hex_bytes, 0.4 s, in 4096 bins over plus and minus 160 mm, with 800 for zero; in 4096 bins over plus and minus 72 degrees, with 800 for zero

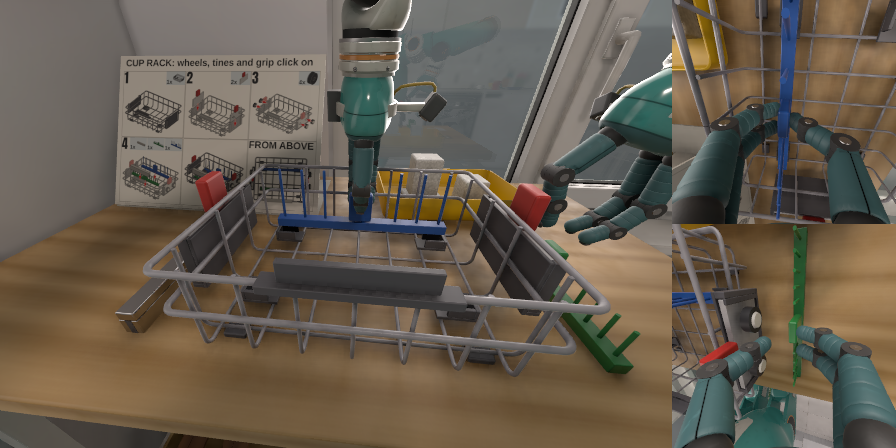R 264 141 242, -28 96 3, 96 29 -8, 27, tips 0 -23 145, 12 21 146, -12 21 147. L 34 144 308, 1 100 9, -12 9 -99, 5, tips 0 11 144, 12 -11 146, -12 -11 147. Base. Head -16 31. Camera 231, 0 51 86, 100 0 0

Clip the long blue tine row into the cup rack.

800800800800800800C948008008008008008008008008007FF7F881F80A801800FFF800800800800800800800800800800800800800800
